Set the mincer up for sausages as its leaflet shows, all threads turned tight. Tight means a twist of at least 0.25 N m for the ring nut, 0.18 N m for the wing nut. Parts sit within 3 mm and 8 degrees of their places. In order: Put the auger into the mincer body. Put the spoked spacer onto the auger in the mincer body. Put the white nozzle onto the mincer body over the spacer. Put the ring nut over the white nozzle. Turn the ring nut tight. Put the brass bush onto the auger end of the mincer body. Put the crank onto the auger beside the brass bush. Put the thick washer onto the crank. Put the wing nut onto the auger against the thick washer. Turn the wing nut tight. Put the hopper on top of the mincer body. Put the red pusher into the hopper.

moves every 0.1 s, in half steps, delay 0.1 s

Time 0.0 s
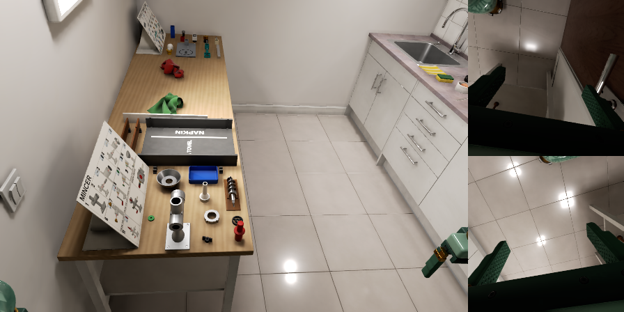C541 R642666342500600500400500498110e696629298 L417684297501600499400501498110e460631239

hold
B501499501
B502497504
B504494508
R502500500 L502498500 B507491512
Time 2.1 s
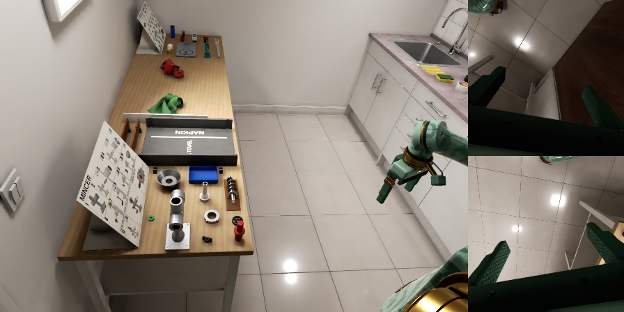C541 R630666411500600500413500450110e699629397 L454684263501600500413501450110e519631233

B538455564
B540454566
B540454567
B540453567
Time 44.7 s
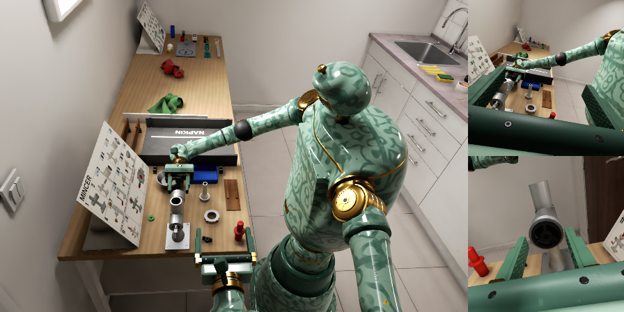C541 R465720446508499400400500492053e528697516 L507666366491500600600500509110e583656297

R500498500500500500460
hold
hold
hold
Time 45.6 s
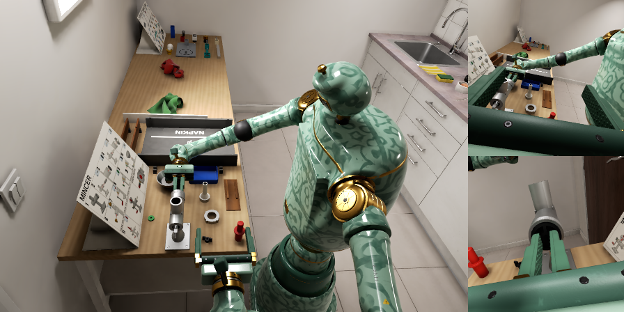C541 R465720444508499400400500492013e527697516 L507666366491500600600500509110e583656297

R501498486
R502500482
R504500482
R504498482
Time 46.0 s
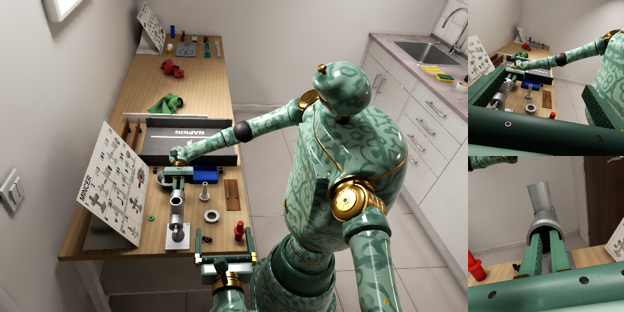C541 R465720441508499400400500492013e527697514 L507666366491500600600500509110e583656297

R503498486
R501500490
R501502494
R500500496
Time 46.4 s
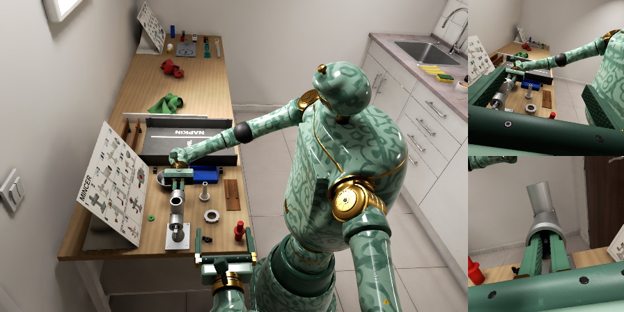C541 R466720439508499400400500492013e527697513 L507666366491500600600500509110e583656297

hold
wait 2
R500500518
R499500538
R498500552
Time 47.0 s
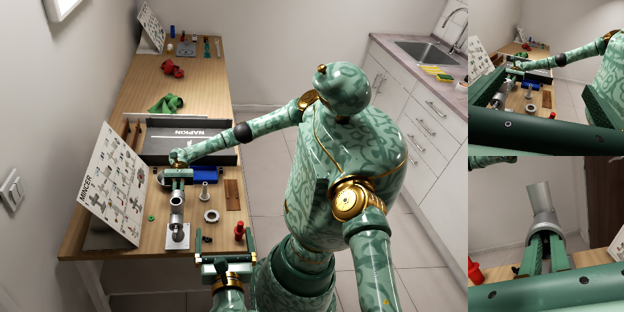C541 R466720441508499400400500492013e527697515 L507666365491500600600500509110e583656297

R498498548
R499498530
hold
hold
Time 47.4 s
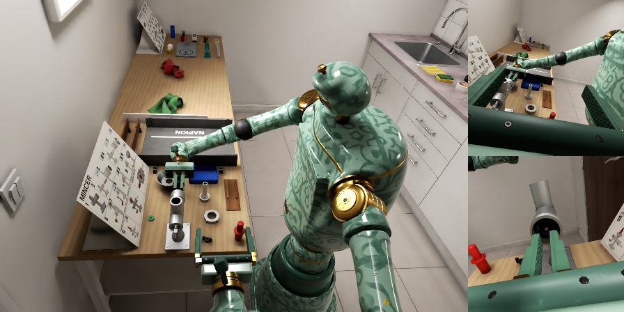C541 R465720449508499400400500492013e528696518 L507666366491500600600500509110e583656297

R500500500
hold
hold
R504500502512502501531
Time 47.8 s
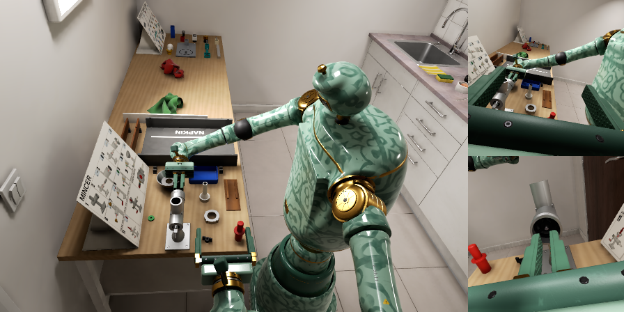C541 R465720449508499400400500492013e528696517 L507666366491500600600500509110e583656297

R506504504524500502500
R511506509538500503500
R517506513548500504500
R522504520552500504500
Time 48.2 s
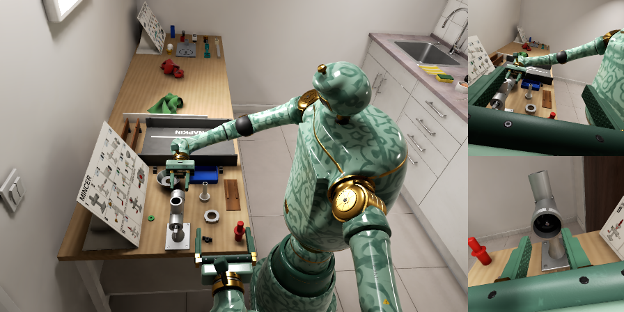C541 R467721450507520402400500492044e530693528 L507666366491500600600500509110e583656297

R530502525554500505500
R534500527554500505500
R538498529554500505500
R539498531554498503500
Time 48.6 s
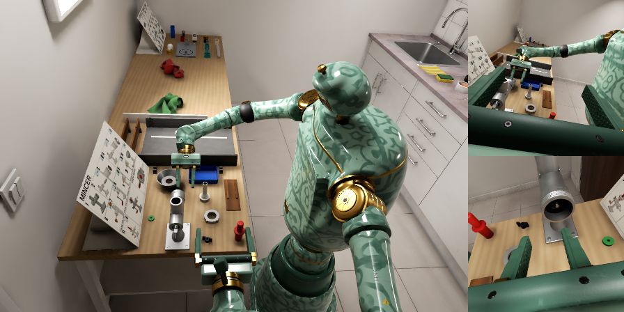C541 R473722455506556417400500493044e531682540 L507666366491500600600500509110e583656297

R541498534554498503500
R541500536554498503500
R539502535554500505500
R535506533554500505500
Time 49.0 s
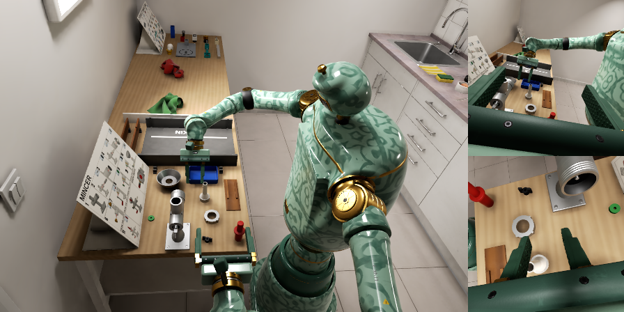C541 R482722462504583445400500492044e529670544 L507666366491500600600500509110e583656297

R532508531554500503500
R526514528554500503500
R518516524554500503500
R510514519544500502500
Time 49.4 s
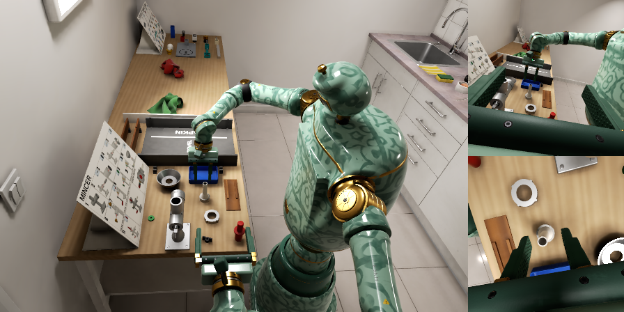C541 R487724467501597475400499493044e525664542 L507666366491500600600500509110e583656297

R507510513534500501500
R503506508
R502502502506498501500
R502500500502498500500
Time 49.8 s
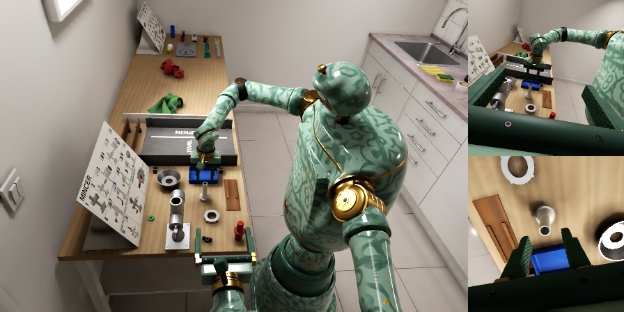C541 R489727471500600499400500493044e520659535 L507666365491500600600500509110e583656297

hold
R500500500
R502510496
R502524494
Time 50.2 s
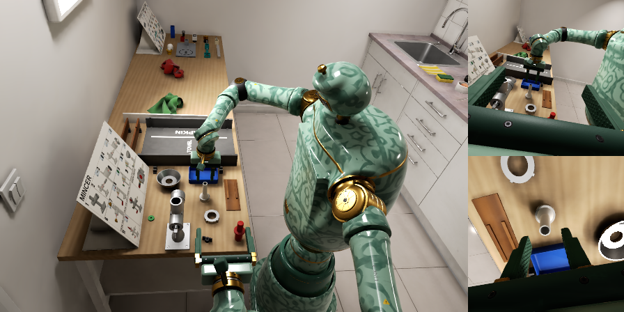C541 R489727470500600500400500492044e520659535 L507666365491500600600500509110e583656297

R502542496
R502556498
R502554498
R502544500500500500500
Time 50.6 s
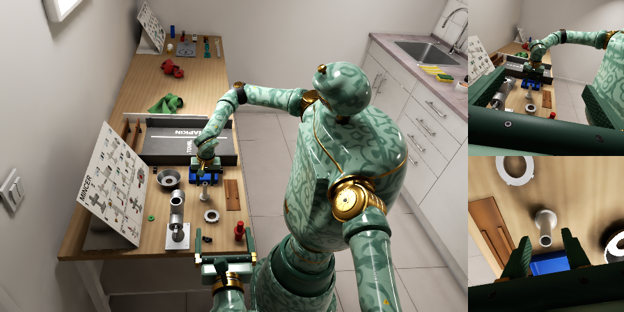C541 R489737469500600500400500492044e519665532 L507666366491500600600500509110e583656297

R500528500
R500516500
hold
hold
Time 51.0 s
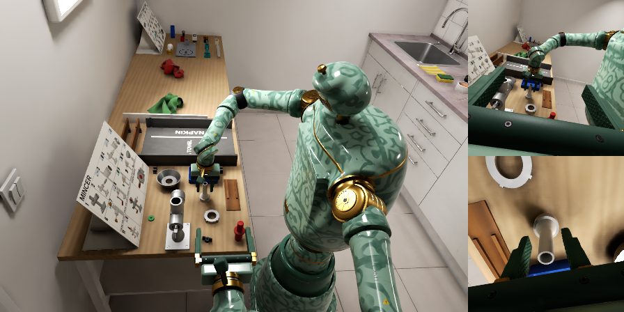C541 R489742469500600500400500492044e520668532 L507666365491500600600500509110e583656297

R502498500
hold
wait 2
R500500500500500500460
R500500500500500500460
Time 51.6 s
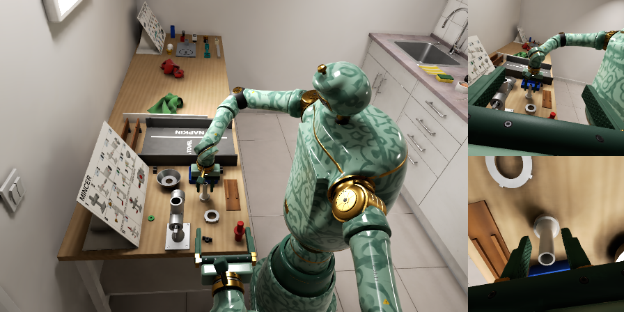C541 R489742469500600500400500492044e520668532 L507666365491500600600500509110e583656297

R502498500500500500477
hold
hold
R500500500
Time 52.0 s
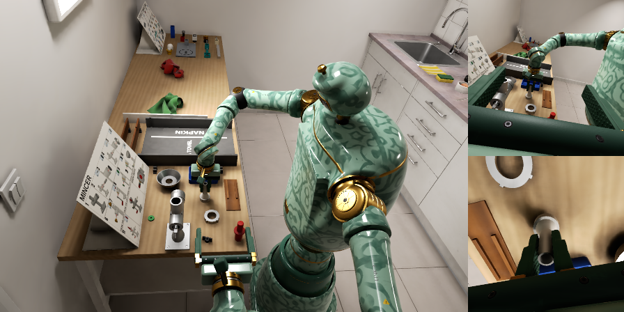C541 R489742469500600500400500492018e520668532 L507666366491500600600500509110e583656297

hold
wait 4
R500488500
R500474500498500500500
R498448498488500499500
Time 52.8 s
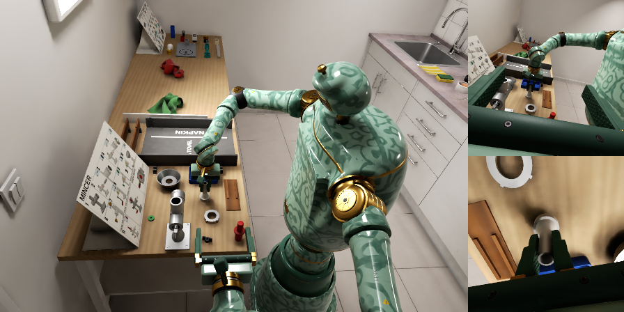C541 R489740469500600500400500492018e520666532 L507666365491500600600500509110e583656297

R496430496478500498500e519486538
R491432493464500497500
R487446493452500494500
R477454492446500493500
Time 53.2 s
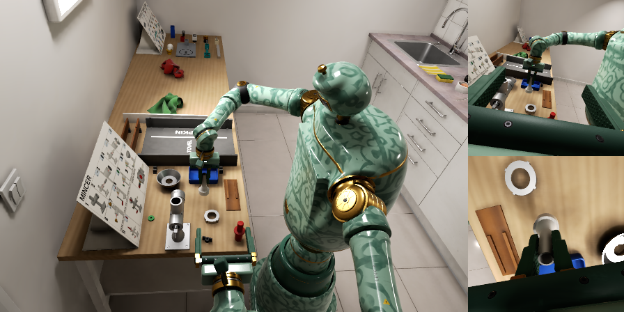C541 R488728468502598481400500492018e523665539 L507666365491500600600500509110e583656297

R471460491446500495500
R464468493446500495500
R460474495446500495500
R458480492444502495500
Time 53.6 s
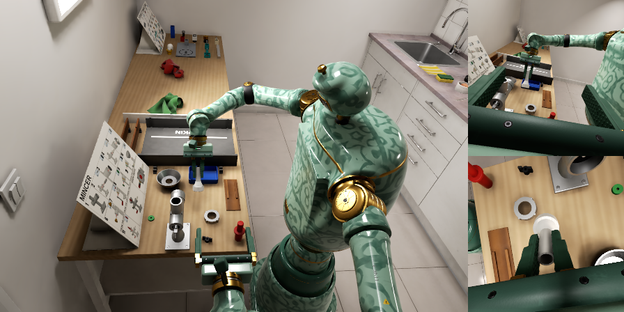C541 R481720467506583445400501491018e530669546 L507666365491500600600500509110e583656297

R456486492444502497500
R458492492446502497500
R461496489446502495500
R463502487446500495500
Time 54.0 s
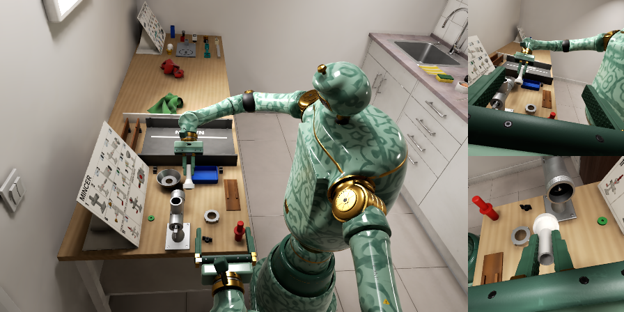C541 R471717465507551414400500492018e532680543 L507666366491500600600500509110e583656297

R467506483446500495500
R476510480446502495500
R484512479448502496500
R490512479458500496500
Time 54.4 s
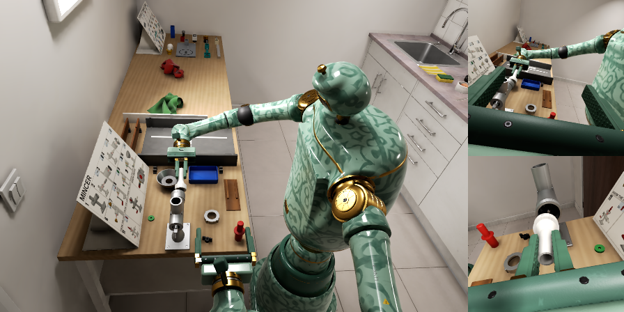C541 R465718462508519402400501492018e530688533 L507666366491500600600500509110e583656297

R495510484470500499500
R499504490484500501500
hold
R502498500500500500500
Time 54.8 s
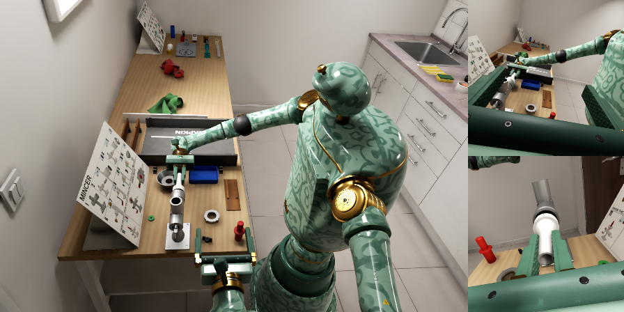C541 R464720459508500400400499492018e527693521 L507666366491500600600500509110e583656297

hold
hold
R501498494
R499498490
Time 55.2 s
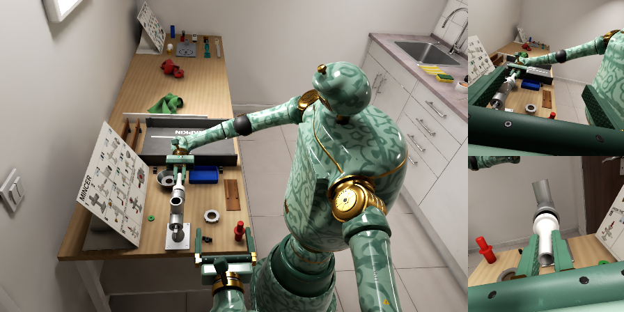C541 R464720459508500400400500492018e527693521 L507666366491500600600500509110e583656297

R499498490498500500500
R501498492
hold
hold
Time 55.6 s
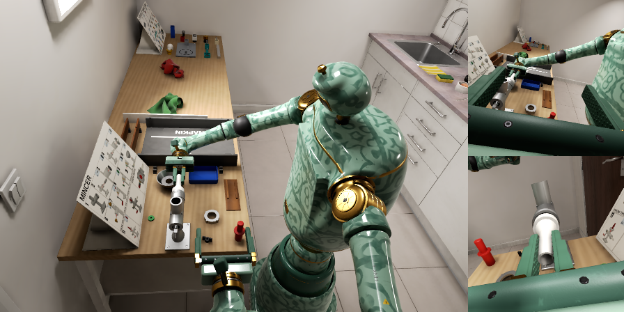C541 R464720457508499400400500492018e527694520 L507666365491500600600500509110e583656297

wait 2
R500500498
hold
R502500494
R503498488
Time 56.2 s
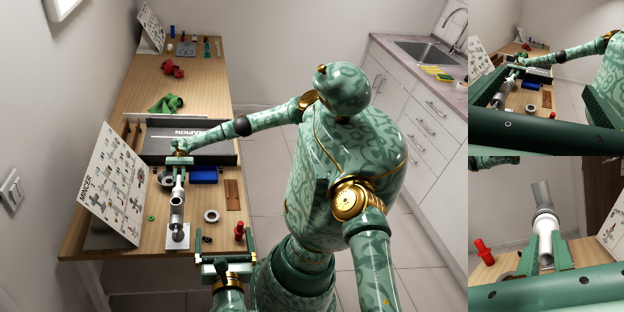C541 R464720456508499400400500492018e527694520 L507666366491500600600500509110e583656297

R504498482
R502498482
R501500484
R503500486
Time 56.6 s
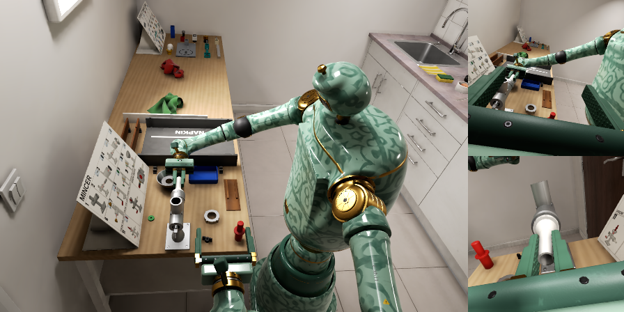C541 R464720453508499400400500492018e527694520 L507666365491500600600500509110e583656297

R503500490
hold
R500498498
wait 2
R502500498500500500516
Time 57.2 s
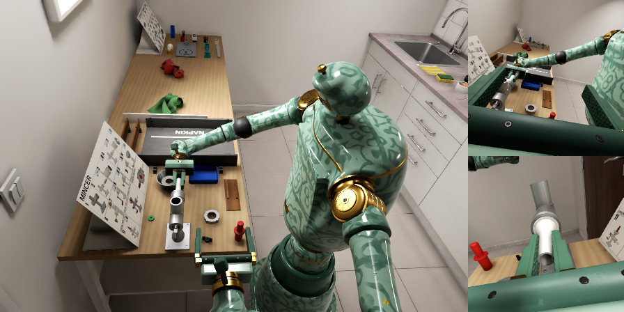C541 R465720452508499400400500492018e527695519 L507666366491500600600500509110e583656297

hold
hold
R500498500
R499498514
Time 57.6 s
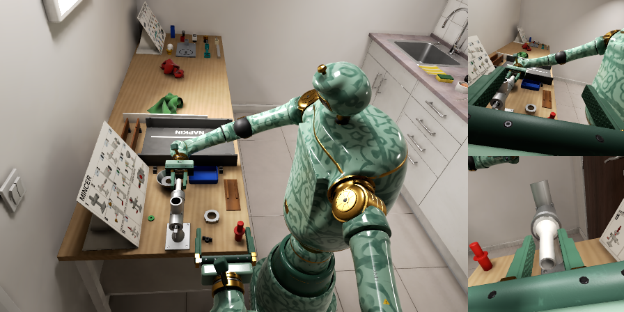C541 R465720451508500400400500492034e527695519 L507666365491500600600500509110e583656297

R499498536
R497500560
R496500574
R495500562
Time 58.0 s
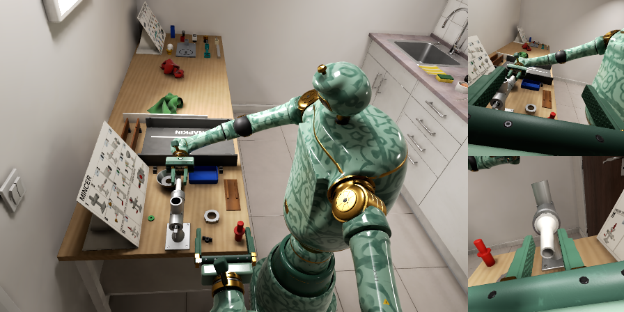C541 R464720458508500400400500492034e527694521 L507666365491500600600500509110e583656297

R497498530
R501498506
hold
hold
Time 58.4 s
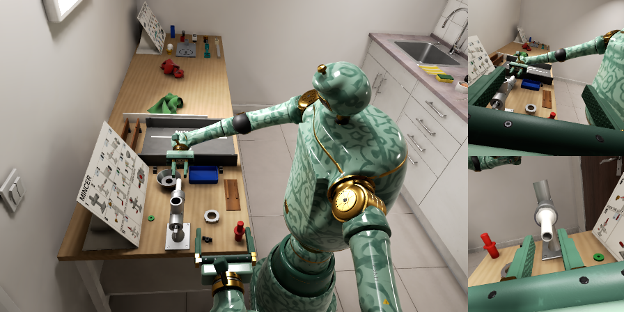C541 R464720466508500400400500492034e526692522 L507666365491500600600500509110e583656297

R502488498512500501540
R506476495524500502540
R515464491538500503540
R523458488548500504512
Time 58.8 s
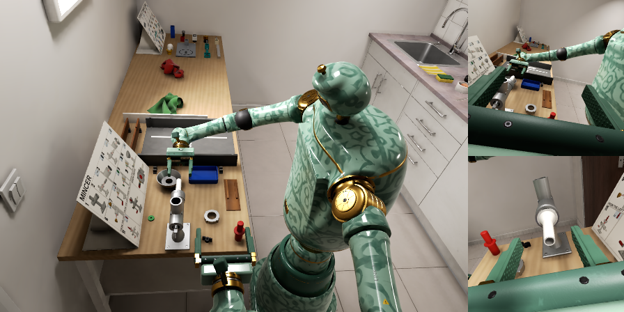C541 R465717465508511401400500492076e528690528 L507666366491500600600500509110e583656297

R534460481552500504500
R542470473554500503500
R549482468554500503500
R553492466554500505500
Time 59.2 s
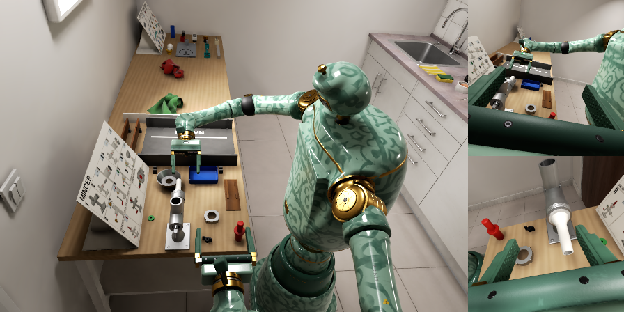C541 R472710461507547412400501492082e532681542 L507666366491500600600500509110e583656297

R557504465554500505500
R557514465554500505500
R557528465554500505500
R555540469552502504500
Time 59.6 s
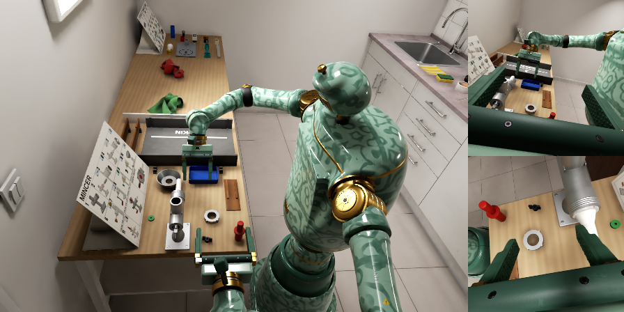C541 R486713452505581441400501493082e527669542 L507666366491500600600500509110e583656297

R550554474552502504500
R544566480554502505500
R535582485554500505500
R527590490552500504500
